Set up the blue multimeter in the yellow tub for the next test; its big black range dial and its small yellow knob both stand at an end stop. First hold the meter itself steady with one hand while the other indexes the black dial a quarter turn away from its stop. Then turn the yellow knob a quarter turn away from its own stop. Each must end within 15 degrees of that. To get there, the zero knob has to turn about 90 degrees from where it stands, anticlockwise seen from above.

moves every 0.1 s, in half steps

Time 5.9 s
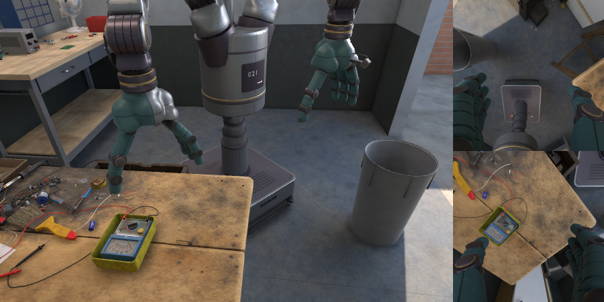C534 R447620409500600501579500561202t500381732i537616735m500616735r463616735e446459494 L585613486500600501421500439202t500620732i537383734m500383734r463383734e578446566

R500496504 L500496504
R500494502
L500496502
Re502514498 Le500512498
Re500516500 Le498516502
Re500520502 L500496504e498518504
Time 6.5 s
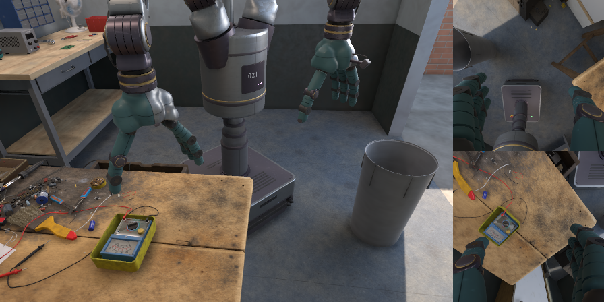C534 R447620409500600501579500561202t500381732i537616735m500616735r463616735e446460495 L585613486500600501421501439202t500620732i537383734m500383734r463383734e577447567

Re500518504 Le499518506
Re502522504 Le499520508
R500494504e503524506 Le499524508
Re501526506 Le499526510
Re501528508 Le499528510
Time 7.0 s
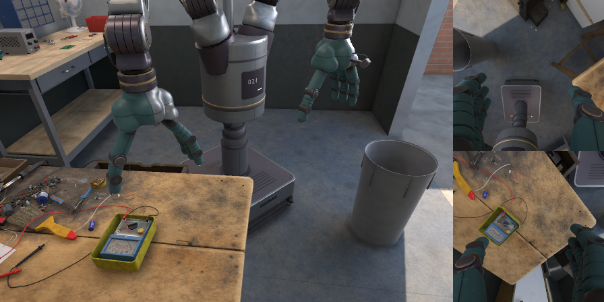C534 R447620409500600501579500561202t500381732i537616735m500616735r463616735e446463498 L585613486500600500421500439202t500620732i537383734m500383734r463383734e577451571

R500494502e501530508 Le499530512
Re501532508 Le499532512
Re501532508 Le497532512
Re501532508 Le497532510
Re501532508 L498496504e497532510
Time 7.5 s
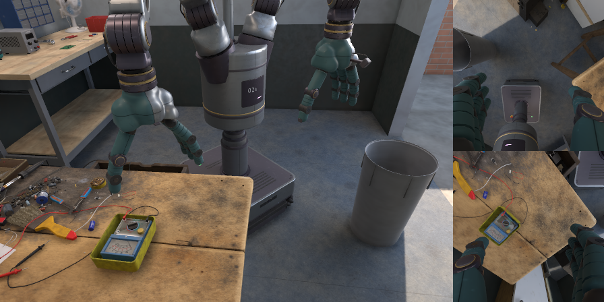C534 R447620409500600500579500561202t500381732i537616735m500616735r463616735e446469502 L585612486500600500421500439202t500620732i537383734m500383734r463383734e577457576

Re503534508 Le499532510
Re503534508 Le499534510
R500496504e501534508 Le499536508
Re501536506 Le499536508
Re503536506 Le499536508
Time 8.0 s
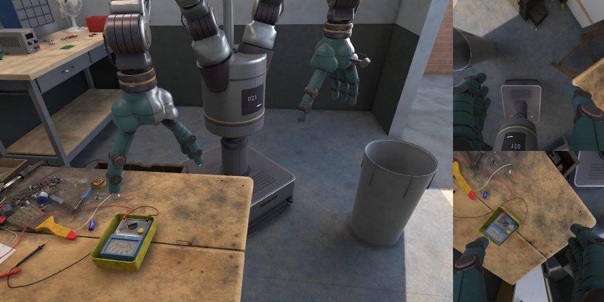C534 R447620409500600500579500561202t500381732i537616735m500616735r463616735e445476507 L585612486500600500421500439202t500620732i537383734m500383734r463383734e576464581

Re503536506 Le499536508
Re503536506 Le499536508
Re500534504 L500498502e498534504
Re502530502 Le498530502
R500498504e502524498 L500498502e498524500
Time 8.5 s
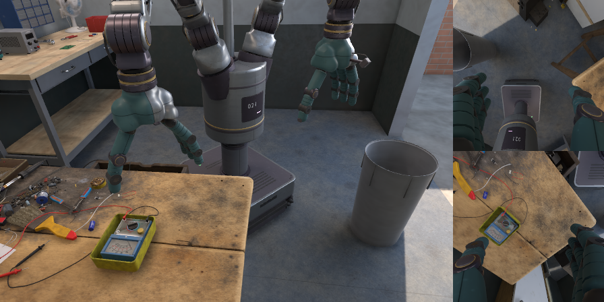C534 R447620409500600500579500561202t500381732i537616735m500616735r463616735e445482510 L585612486500600500421500439202t500620732i537383734m500383734r463383734e576471585

Re502522496 Le500520498
hold
Re501514494 Le499514494
hold
hold
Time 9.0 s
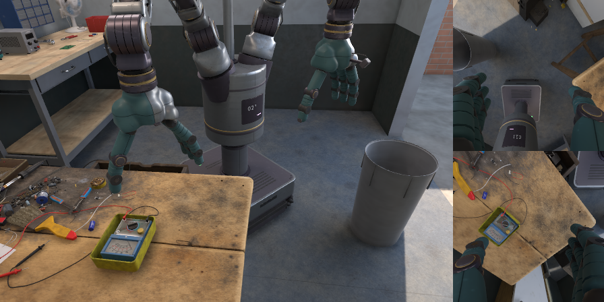C534 R447620409500600501579500561202t500381732i537616735m500616735r463616735e445485511 L585612486500600501421501439202t500620732i537383734m500383734r463383734e576474586

hold
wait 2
Ri500503499r500503499
Ri500514494r500514494
Ri500528487r500528487
Ri500538478r500538478
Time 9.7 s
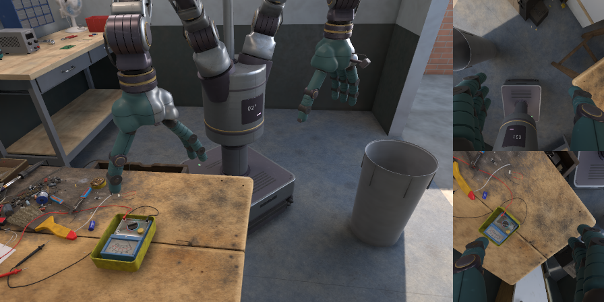C534 R447620409500600501579500561202t500381732i537637726m500616735r463637726e445485511 L585613486500600501421501439202t500620732i537383734m500383734r463383734e576474586

Ri500527483r500527483
Ri500520485r500520485
hold
Ri500506495r500506495
Ri500502498r500502498
R498496500500504500500t500505500m500495500 L493498495498502500500
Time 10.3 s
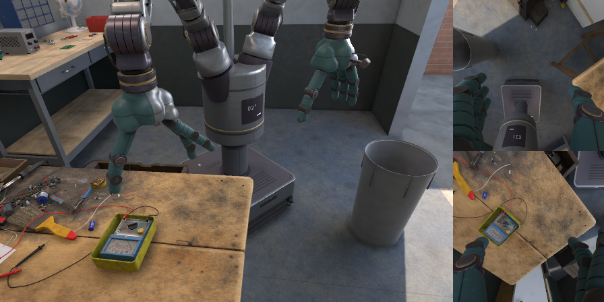C534 R447620409500600501579500561202t500381732i537664707m500616735r463664707e445485511 L585613486500600501421501439202t500620732i537383734m500383734r463383734e576474586

R494494499500510500500t500511500m500490500 L477502476494504499500
R487490493502516500500t500511500m500489500 L457506454490508497500
R483488490502524500500t500510499m500489499 L439510434485510496500
R481490490502528500500t500507499m500489499 L429510421481512494500
R481490490502530500500t500506500m500489500 L425512418479514494500
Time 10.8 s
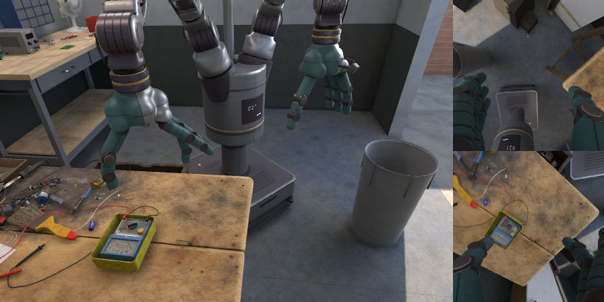C534 R444619407500600502587499549179t500394732i537664707m500601735r463664707e446487509 L575615475502600493417498444202t500620732i537383734m500383734r463383734e569476580

R481490490504530500500t500506500m500488500 L425512420479514494500
R481488490504530500500t500507500m500487500 L425510420477514494500
R483492490502528500500t500508500m500488500 L423510418477514494500
R483494490502528500500t500508500m500488500 L423510418477514494500
R483494492502528500500t500509499m500487500 L423512420475514495500e456528464
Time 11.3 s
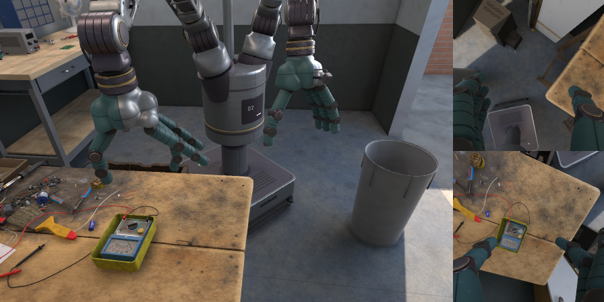C534 R439617404502600505598497520147t500405732i537664707m500581734r463664707e446491505 L554619450506597475410494456202t500620732i537383734m500383734r463383734e557482571

R483494490502528500500t500509499m500488500 L423512420475514495500
R485496492502528500500t500509500m500488500 L425512422475516495500
R485498492504530498500t500510500m500488500 L425512420475516495500
R485498492504530500500t500510500m500488500 L425512420473516495500
R485500492504528500500t500511500m500488500 L423512420473516495500
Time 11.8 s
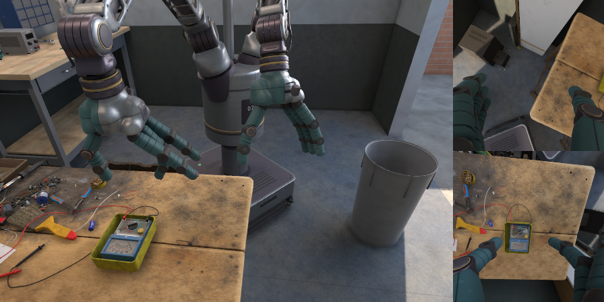C534 R435617400505600507600495492115t500419732i537664707m500562734r463664707e446495501 L534624427506590457405492471202t500620732i537383734m500383734r463383734e544490562

R487500493502528500500t500511500m500488500 L423512422473516495500
R485502494502528500500t500510500m500488500 L423512422473516495500
R487504495502528500500t500510500m500488500 L421510422471518493500
R487506493502530500500t500512500m500488500 L421512422471518493500
R487506493502530500500t500512500m500488500 L421512424471518493500
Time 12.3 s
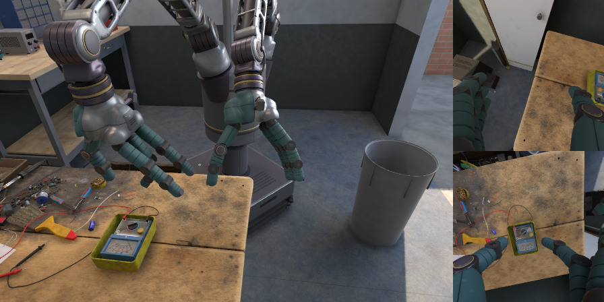C534 R431619398507599508594496465082t500434732i537664707m500544734r463664707e445500498 L514628405503579439401494487202t500620732i537383734m500383734r463383734e528503555

R487508495504528500500t500512500m500488500 L423512424469518493500
R489510495504528498500t500512500m500488500 L421512424467520493500
R490512497502528498500t500512500m500488500 L420514426467520493500
R490512497502530500500t500512500m500488500 L420514426467522491500
R492516499502530500500t500512500m500495500 L420512428465522492500
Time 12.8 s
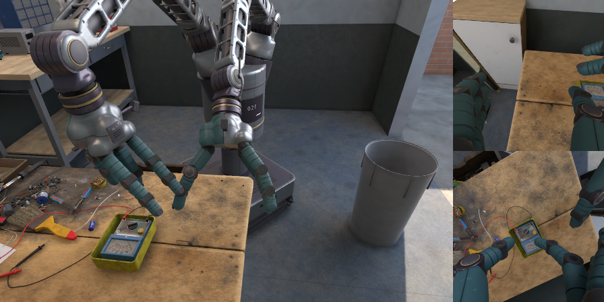C534 R428623396511599508581496441046t500451732i537664707m500525735r463664707e444504495 L493633384495563422400500506202t500620732i537383734m500383734r463383734e512521548

R494518497502528500500t500512500m500495500 L424514432463522492500
R494518497502528500500t500512500 L423514438463522492500e415636491
R492520499504528500500t500512500m500498500 L428512443463524492500e423646496
R494522501504530498500t500512500 L429510453463524492500e441648496
R496526500502530498500t500508500m500499500 L435510461463522492500e463648494
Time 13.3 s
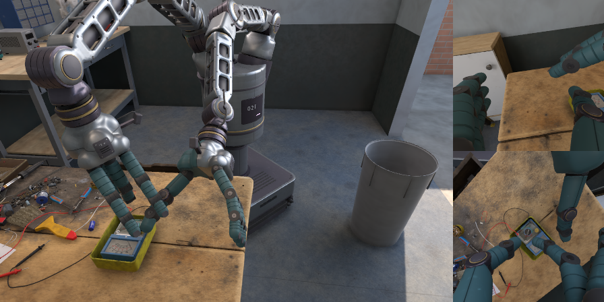C534 R426630394513599508561498421024t500469732i537664707m500521735r463664707e444509492 L474637367481541411404512526202t500620732i537383735m500383735r463383735e498550545

R498526500502528500500t500505498i500497503m500490497r500497503 L442508468461522492500
R498526502502526500500t500501500i500500499m500499500r500500499 L451506477463522492500
R498526502502524500500t500501500i500500499m500499500r500500499 L461506488467520493500
R498522502502520500500t500508498i500496503m500491496r500496503 L470502497473514495500
R500514502500514500500t500501501i500502499m500503501r500502499 L480498502479510496500
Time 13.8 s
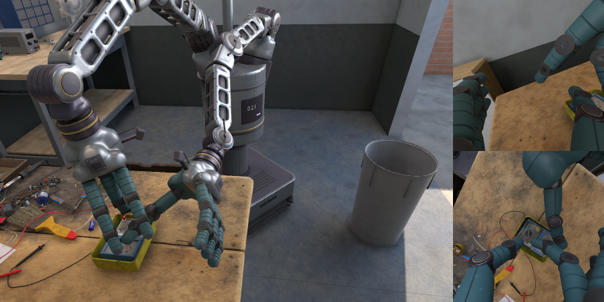C534 R426638394516599507541500409013t500474731i537662707m500516733r463662707e443512490 L461639360466519408411527538202t500620732i537383735m500383735r463383735e497577544

R500506504500508500500t500500501i500501499m500503500 L490496503486508500500
R500500504t500500501i500502498m500508503 L498494504490504501500
hold
hold
hold
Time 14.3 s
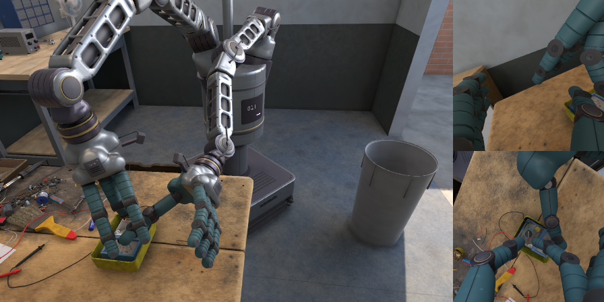C534 R426639394516599507537500407015t500476732i537664707m500520735r463665706e443513490 L459639360463513408413530539202t500620732i537383735m500383735r463383735e499582543

hold
hold
R502494504 L503492506
R503492506 L503490508
L503490508
hold
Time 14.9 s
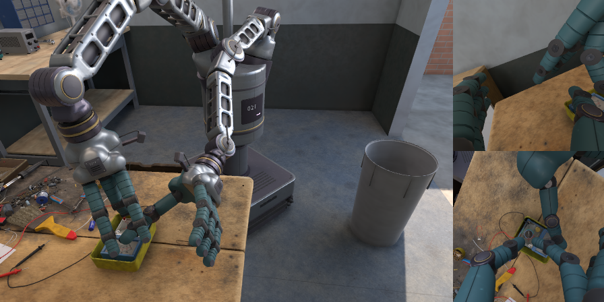C534 R426639394516599507538500407015t500477732i537664707m500520735r463665706e443512490 L460639361463513408413530539202t500620732i537383735m500383735r463383735e499581544

R500494504
hold
R500500504 L502498504
R502518504 L506512501
R502538502500502500500 L510528499
R502552502 L510534501
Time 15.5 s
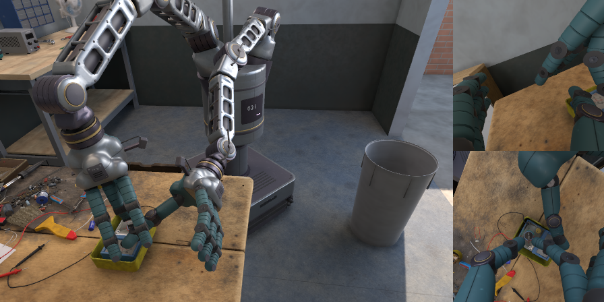C534 R426644394516599507537501407015t500477732i537664707m500520735r463665706e443514489 L461643360464514408413530539202t500620732i537383735m500383735r463383735e501584543

R502554502 L506528503498500498500
R500542504 L501516506
R500528504 L501512506
R500516504 L503508506
R502510504 L503504506
